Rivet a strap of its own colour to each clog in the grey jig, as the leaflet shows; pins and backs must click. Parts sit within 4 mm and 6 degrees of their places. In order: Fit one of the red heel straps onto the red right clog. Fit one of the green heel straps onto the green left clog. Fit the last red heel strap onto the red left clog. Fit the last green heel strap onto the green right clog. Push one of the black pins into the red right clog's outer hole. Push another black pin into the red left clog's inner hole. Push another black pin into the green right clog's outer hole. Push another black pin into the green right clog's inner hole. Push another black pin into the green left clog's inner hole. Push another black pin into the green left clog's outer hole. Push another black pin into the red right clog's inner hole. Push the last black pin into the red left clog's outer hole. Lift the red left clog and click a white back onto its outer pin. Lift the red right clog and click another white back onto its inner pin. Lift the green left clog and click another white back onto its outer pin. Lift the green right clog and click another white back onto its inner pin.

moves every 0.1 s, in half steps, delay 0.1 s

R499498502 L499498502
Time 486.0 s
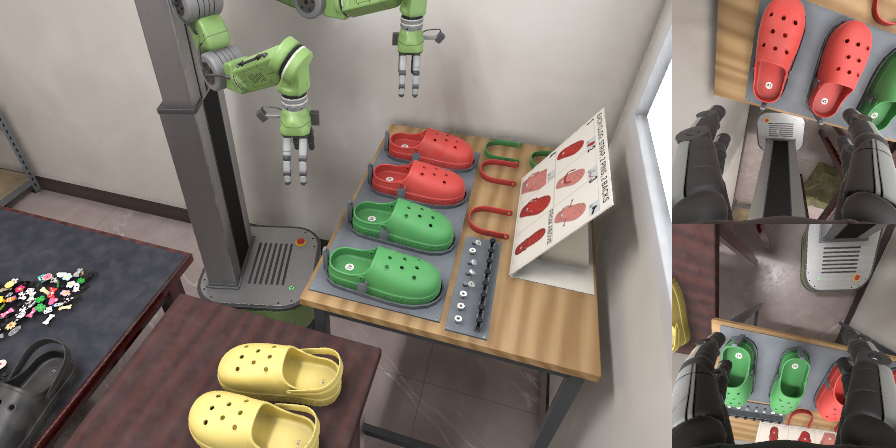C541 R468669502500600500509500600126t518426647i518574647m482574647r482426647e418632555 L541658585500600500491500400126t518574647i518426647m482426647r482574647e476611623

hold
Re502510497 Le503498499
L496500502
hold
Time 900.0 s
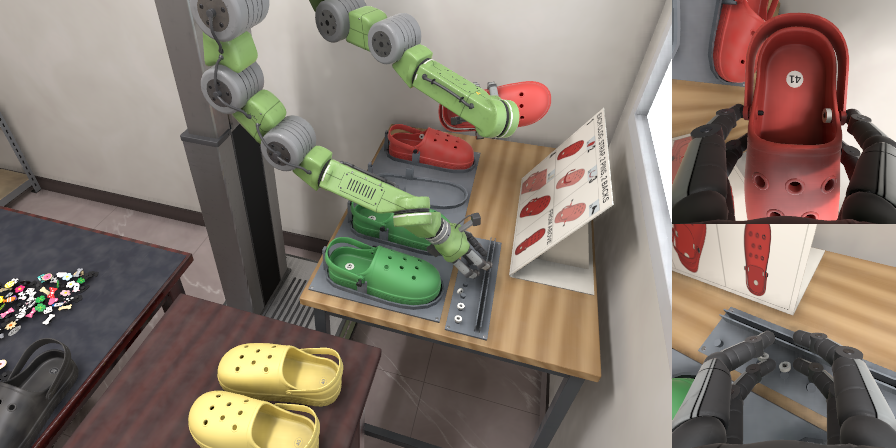C541 R574717461570571509510502401020t518483646i518518647m482518646r482482646e464646486 L588664544517544588489412546111t518574645i518448652m482457648r482564644e525611541

R499516502
R499510502
R499504502
R497502501
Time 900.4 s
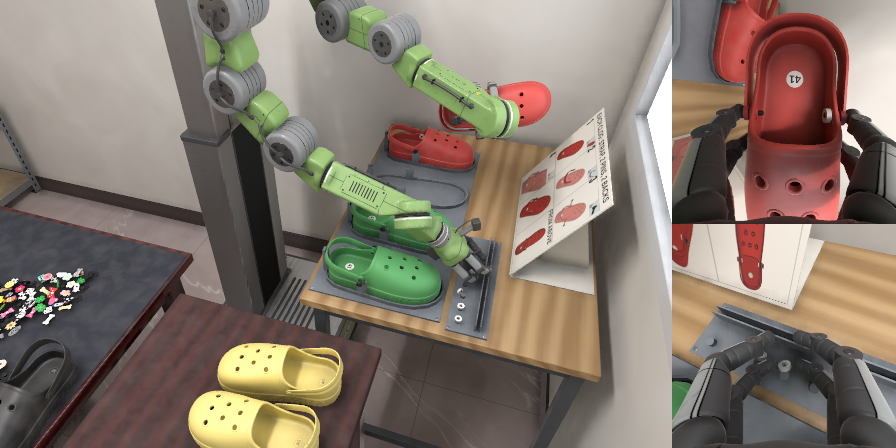C541 R574720460569572507508502400020t518483646i518518647m482518646r482482646e465646486 L588664544517544588489412546111t518574645i518448652m482457648r482564644e525611541

R497500501
Rm500500501
Rt500502500i500497500m500499501r500503500
Rt500504500i500495500m500496501r500505500 Li501573478
Rt500504500i500495500m500496500
Rt500504500i500495500m500495500r500505500
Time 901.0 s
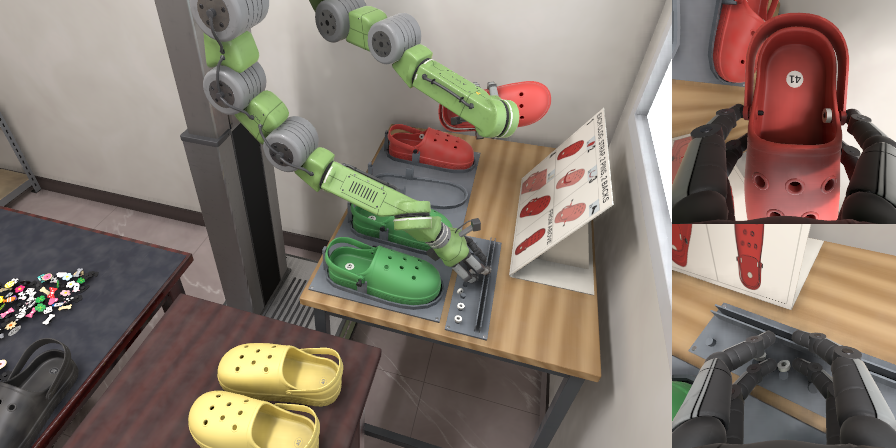C541 R574720460569572507508502400016t518484646i518516647m482517647r482484647e465646486 L587663545517544588489412546111t518574645i518448652m482457648r482564644e525611541

Rt500504500i500495500m500494500r500505500
Rt500504500i500495500m500499500r500500499
Rt500504501i500495500r500500499 Li501573478
Rt500504500i500495500r500500499 Li501573478
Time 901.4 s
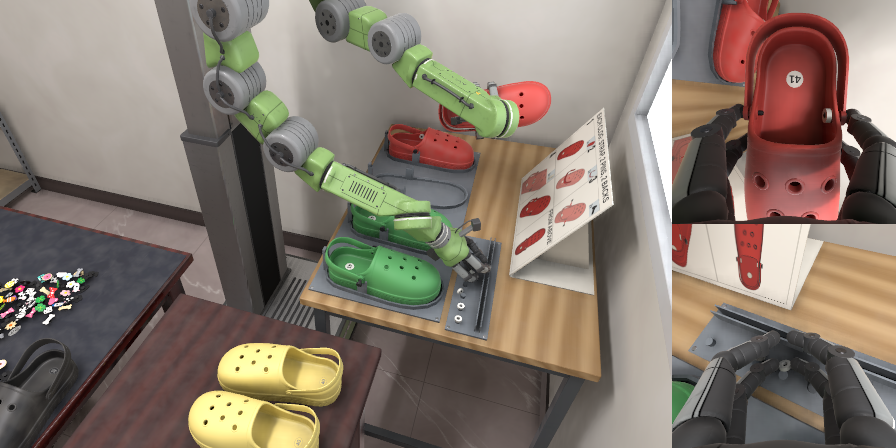C541 R574720460569572507508502400005t518489646i518511647m482515647r482486647e465646486 L587663544517544588489412546111t518574645i518448652m482457648r482564644e525611541

Rt500505500i500495500 Li501573478
Rt500502499i500497499m500495499r500503499 Lt500442502i501573478
Rt500504498i500493496m500490497r500508497 Li501573478
R498498503i500494496m500492497r500507497 Li501573478
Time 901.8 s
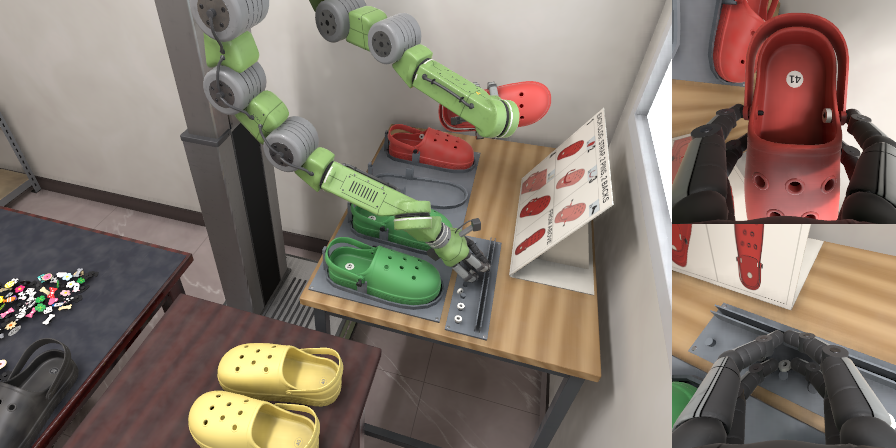C541 R574720460569572507508502400000t518493647i518507647m482515647r482485647e465646486 L588663545517544588489412546111t518574645i518448652m482457648r482564644e525611541

R498492503t500502499i500497498m500494498r500505499
R498486503t500502499m500495498
R499480502r500504499
R499482502t500503499i500496498m500497499r500503499
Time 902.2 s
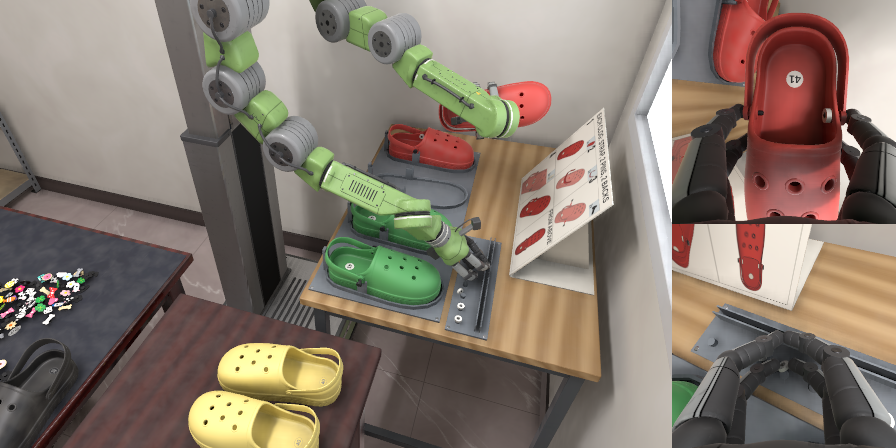C541 R574719460569572507508502400000t518493646i518506646m482511646r482488646e465646486 L588664544517544588489412546111t518574645i518448652m482457648r482564644e525611541

R499486502
Li501573477
Rt500503501i500498501m500499502r500502502 Li501573477m501564471
Rt500503500 Li501573477m501564471r501420477
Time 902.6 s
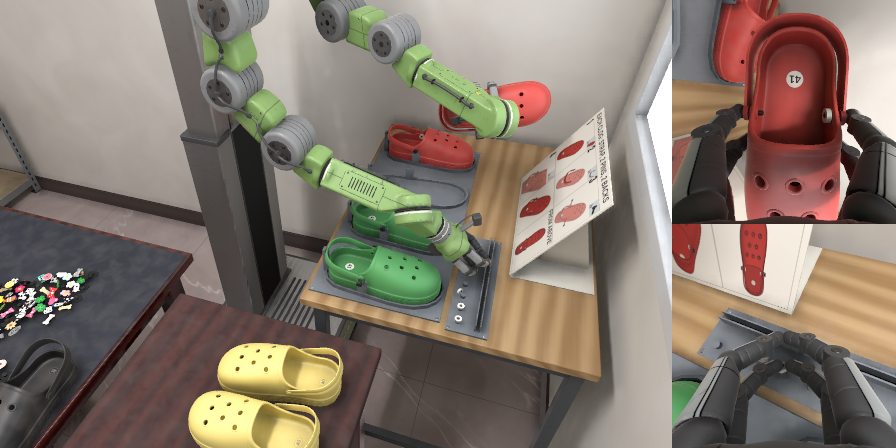C541 R574716460569572507508502400000t518493646i518506646m482508645r482491645e464646487 L587663545517544588489412546111t518574645i518448652m482457648r482564644e525611541

Rm500499501r500502501 Li501573477m501564471r501420477
Rt500502499m500496500r500505500 Li501573477m501564471r501420477
Rm500501500r500500499 Li501573477m501564471r501420477
Rt500497499i500502499m500504500r500496500 Li501573477m501564471r501420477
Rt500491500i500508499m500508500r500491500 Li501573477m501564471r501420477
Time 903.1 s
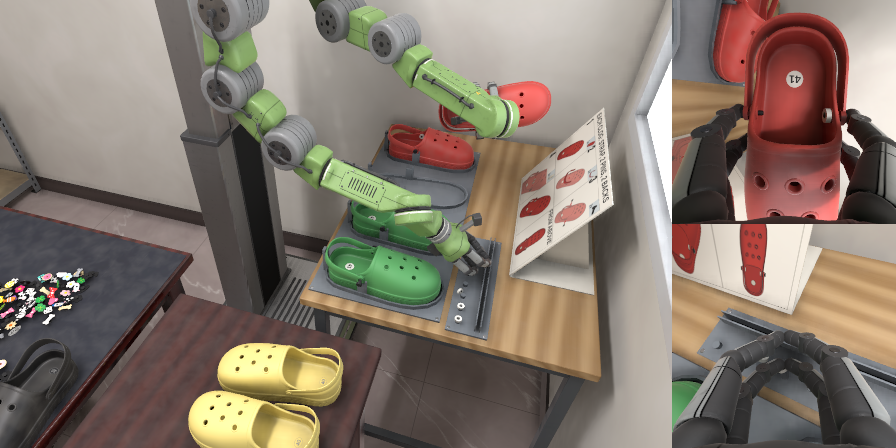C541 R574716460569572507508502400000t518494647i518507648m482508647r482493647e464646487 L588663544517544588489412546111t518574645i518448652m482457648r482563644e525611541

Rt500489499i500510499m500509500r500490500 Li501573477m501564471r501420477
Li501573477m501564471r501420477
Li501573477m501564471r501420477
Rm500502500 Li501573477m501564471r501420477
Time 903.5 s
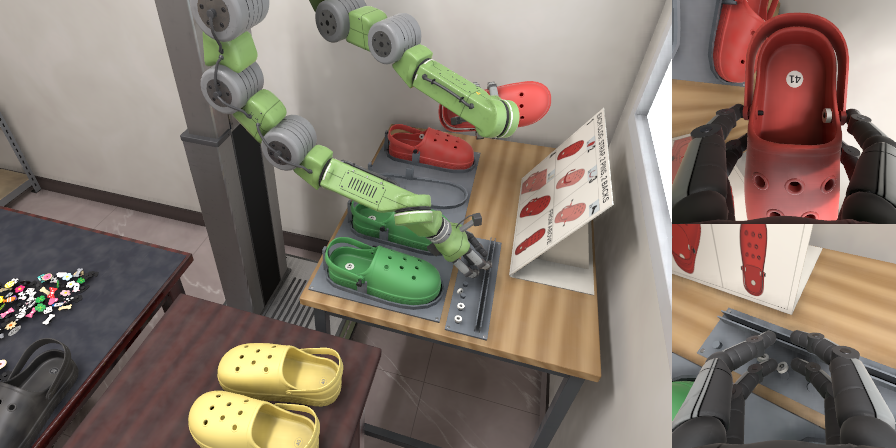C541 R574716460569572507508502400017t518483646i518516647m482516647r482483646e464646487 L588664544517544588489412546111t518574645i518448652m482457648r482563644e525611541

Ri500501500 Li501573477m501564471r501420477
Li501573477m501564471r501420477
Li501573477m501564471r501420477
Lt500443502i501573477m501564471r501420477
Li501573477m501564471r501420477
Li501573477m501564471r501420477
Li501573477m501564471r501420477
Li501573477m501564471r501420477
Li501574477r501420477
Li501574477r501420477
Li501574477r501420477
Li501574477m501564471r501420477
Li501574477m501564471r501420477
Li501574477m501564471r501420477
Li501574477m501564471r501420477
Li501574477m501564471r501420477
Li501574477m501564471r501420477
Li501574477m501564471r501420477
Li501574477m501564471r501420477
Li501574477m501564471r501420477
Lt499443503i501574477m501564471r501420477
Li501574477m501564471r501420477
Li501574477m501564471r501420477
Li501574477m501564471r501420477
Li501574477m501564471r501421477
Lt500444503i501574477m501564471r501421477
Li501574477m501564471r501421477
Li501574477m501564471r501421477
Li501574477m501564471r501421477
Li501574477m501564471
Li501574477m501564471
Li501574477m501564471
Li501574477m501564471
Li501574477m501564471
Li501574477m501564471
Li501574477m501564471
Li501574477m501564471
Li501574477m501564471
Li501574477m501564471
Li501574477m501564471
Li501574477m501564471
Li501574477m501564471
Li501574477m501564471
Li501574477m501564471
Li501574477m501564471
Li501574477m501564471
Li501574477
Li501574477
Lt500445503i501574477
Li501574477
Li501574477
R497498501500498500500 Li501574477
R499496502497490501500 Li501574477
R498496503496482500500 Li501574477
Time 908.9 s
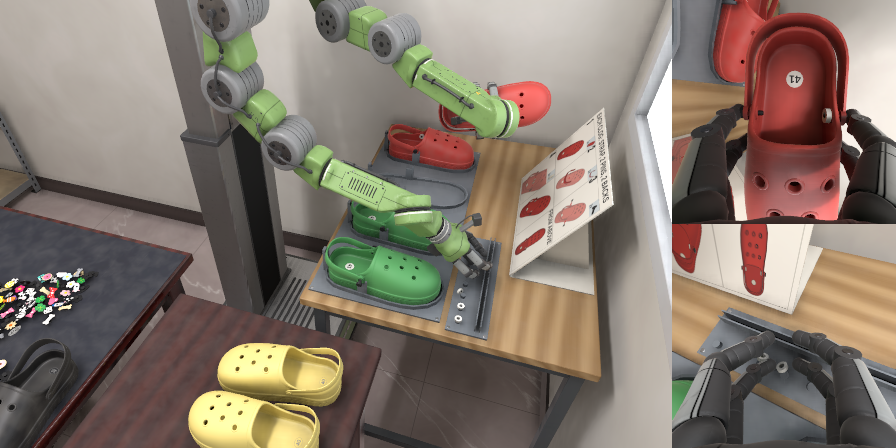C541 R574716460569572508510502400019t518483646i518517647m482517647r482482646e464646486 L588664545517544588489412546111t518574645i518448652m482457648r482563644e525611541

R497496505496474500500 Li501574477
R499494506493470500500 Li501574477
R499494506493468500500 Li501574477
R497494505493468500500
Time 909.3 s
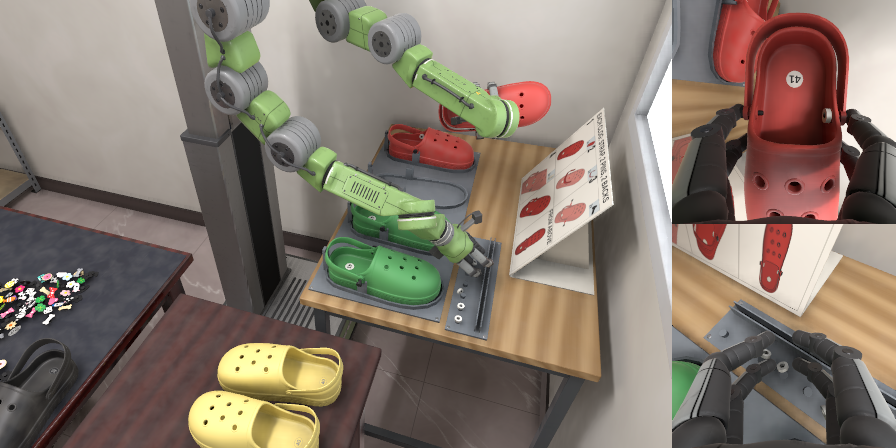C541 R574716462566573518529498404019t518482646i518517647m482517647r482482646e467645484 L588664544517544588489412546111t518574645i518448652m482457648r482563644e525611541

R497494505495470501500
R499494506496474500500
R500496504496480500500
R498496503497488501500
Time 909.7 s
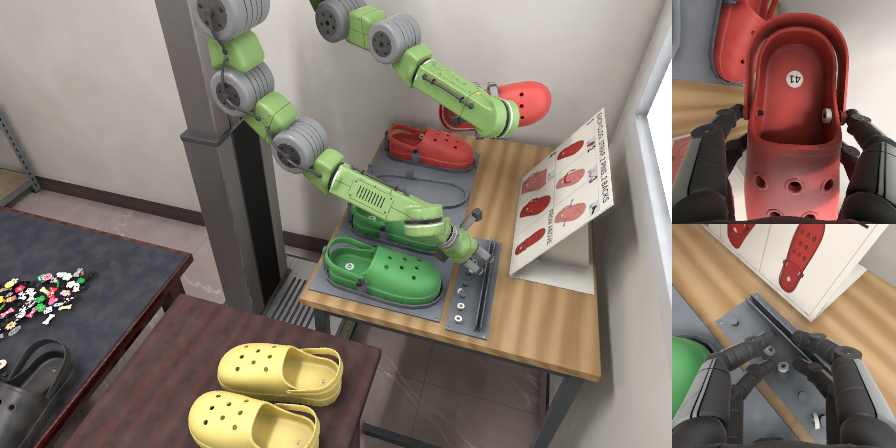C541 R574715463561574529548494412019t518482646i518517647m482517647r482482646e471644481 L588664544517544588489412546111t518574645i518448652m482457648r482563644e525611541

hold
hold
R499498502
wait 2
R497506501503500499500
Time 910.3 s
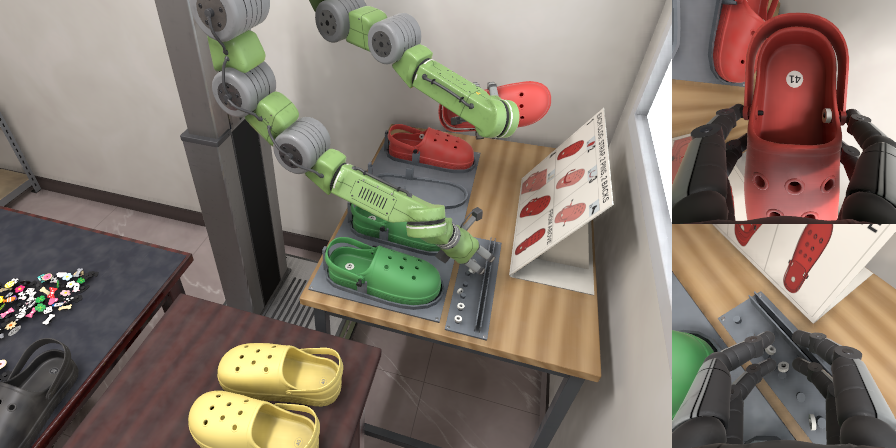C541 R574715463560574530551494414019t518482646i518517647m482517647r482482646e472644480 L588664544517544588489412546111t518574645i518448652m482457648r482563644e525611541

R497512501504500500500 Li501575477r500421478
R498516499504500500500 Lt500446503
R497516498
R497514501503500499500
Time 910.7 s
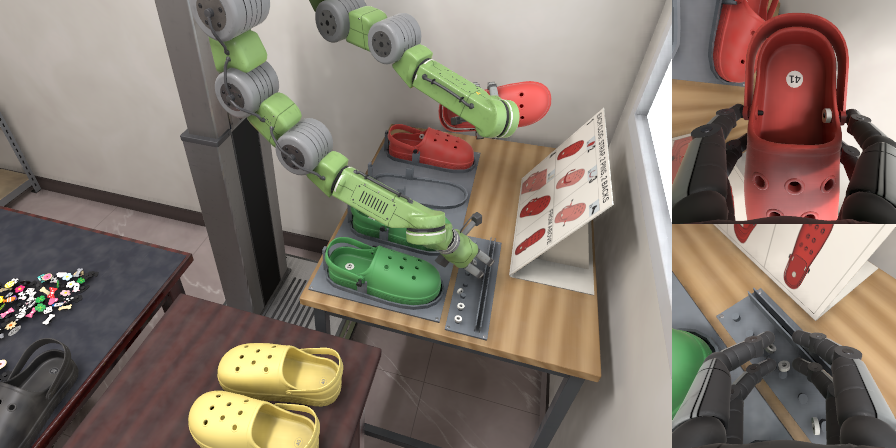C541 R574718463560573532551496414019t518482646i518517647m482517647r482482646e473644479 L588664544517544588489412546111t518574645i518447652m482457648r482563644e525611541

R496510502
R499506502 Li500575476
hold
hold
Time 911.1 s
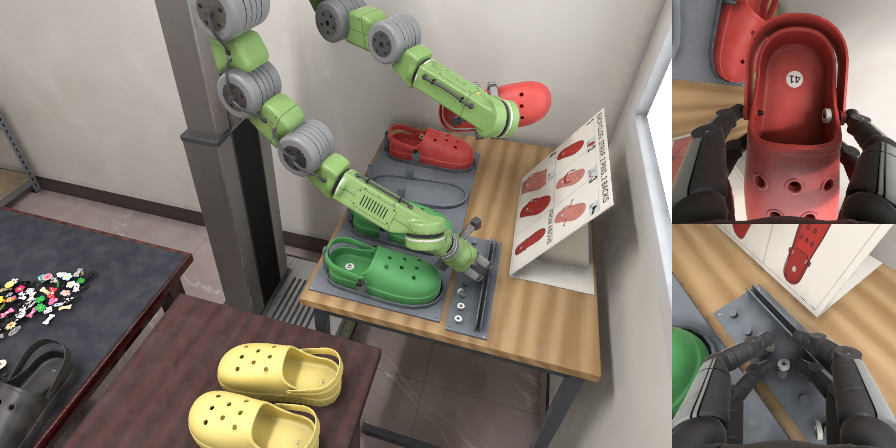C541 R574720462560573533551497414019t518482646i518517647m482517647r482482646e474644478 L588663544517544588489412546111t518574645i518447652m482456648r482563644e525611541

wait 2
R497500501501500498500
R497500501504498498500
R497500501505496496500r500499501
R497498501506496494500
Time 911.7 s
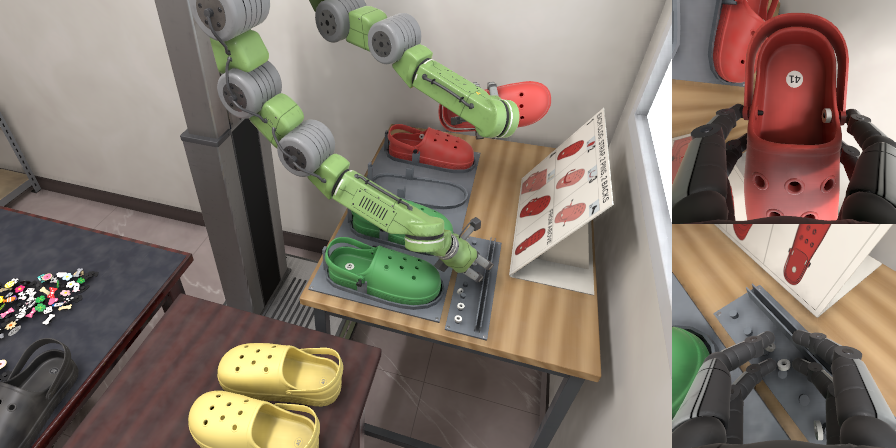C541 R574720462561572534551498414019t518482646i518517647m482517647r482483646e475644477 L587664545517544588489412546111t518574645i518447652m482457648r482563644e525611541

R497498501505496496500
R497500501504496498500
hold
R496500502501498498500
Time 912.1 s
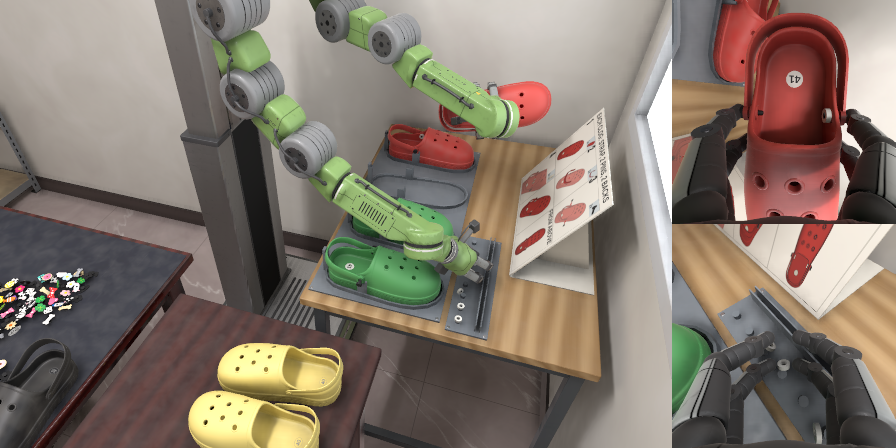C541 R573720462561569539554500416019t518482646i518517647m482517647r482482647e476644475 L588663544517544588489412546111t518574645i518447652m482457648r482563644e525611541

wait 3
Lt500447503
hold
hold
Rr500499500
hold
Rt500502500i500497500m500497500r500503500
Rt500504500i500495500m500495500r500505500
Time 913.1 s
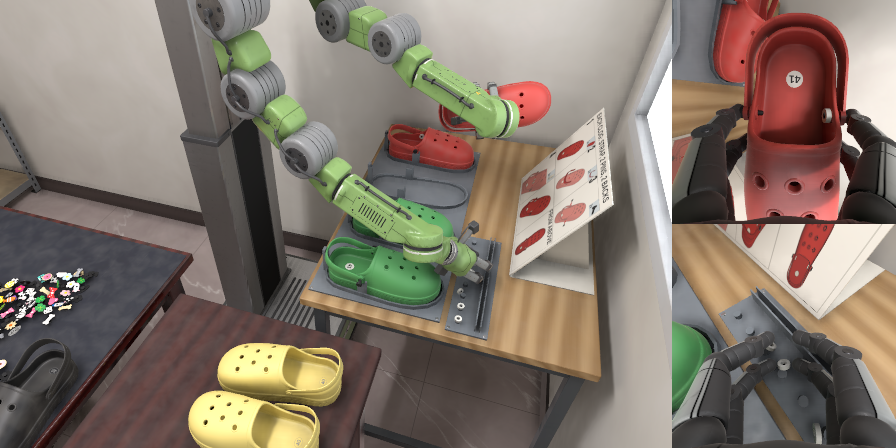C541 R573720462562568540554500416019t518483646i518517647m482517647r482482647e476644475 L588664544517544588489412546111t518574645i518447652m482457648r482563644e525611541

Rt500504500i500495500
R497500501t500504500i500495500m500495500r500506500
Rt500504501i500494500m500499500r500503500
R499500502t500504501r500501500
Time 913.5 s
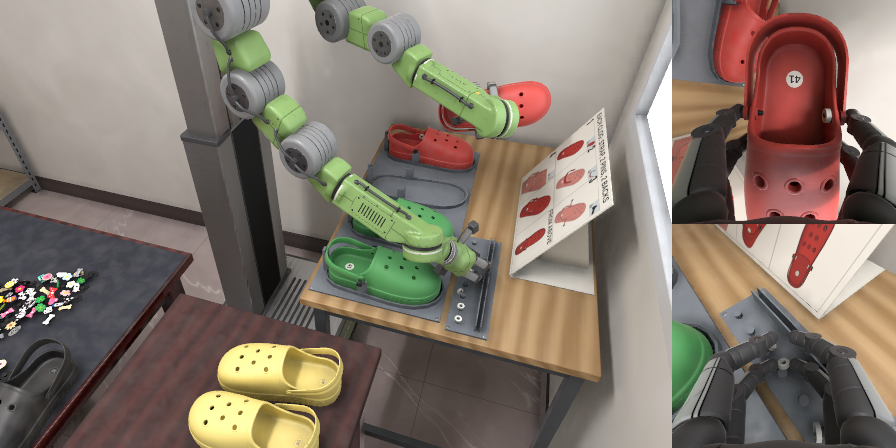C541 R573720462562568540554500416009t518487646i518512647m482513647r482485647e476644475 L587663545517544588489412546111t518574645i518447652m482457648r482563644e525611541

Rt500505500i500494500r500501499
R499500502500500500500t500506499i500495499 Li500576476
Rt500502499i500497499m500496499r500505499
Rt500504498i500494497m500491497r500510497
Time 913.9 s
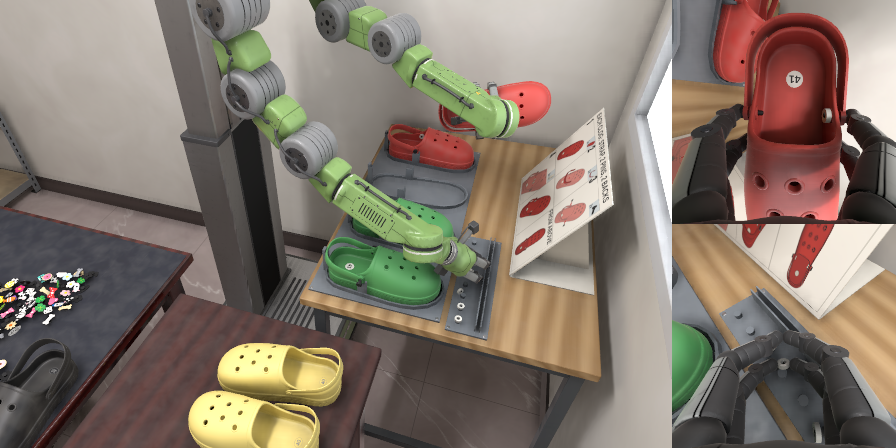C541 R573720462562568540554500416000t518493647i518507647m482514647r482484647e476644475 L588663544517544588489412546111t518574645i518447652m482457648r482563644e525611541

Rt500503498i500495497m500492497r500509497
R498496503t500505498i500492496m500490496r500512496
R498492503t500502499i500497498m500495498r500506498
R499486502r500506498e502496501 Lm500565471e498518503
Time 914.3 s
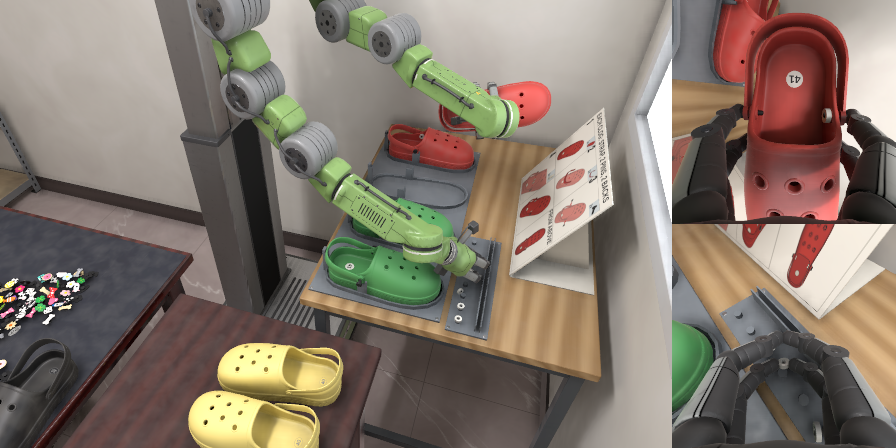C541 R573720462561568540554500416000t518493646i518505646m482509645r482489646e476644475 L588664544517544588489412546111t518574645i518447652m482457648r482563644e525611541

R500480500i500496499m500499500r500502499e500490500
R499480502t500503499i500496499e500492500
R498486503e500496500
Rt500501501i500499501m500502502r500498502e503498499
